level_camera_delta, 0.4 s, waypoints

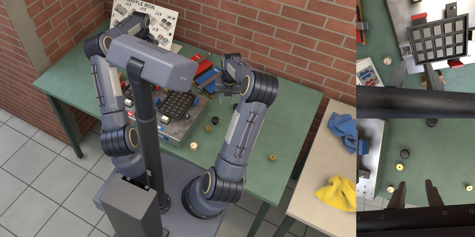R 194 1054 917, 1 100 0, 99 -1 -13, 36. L -176 1054 1187, 0 100 0, -73 0 -68, 36. Base. Camera 2096, -1 79 61, 100 1 0

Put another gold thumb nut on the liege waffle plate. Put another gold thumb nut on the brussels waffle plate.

R502501501500500500500 L502501502 B479516463
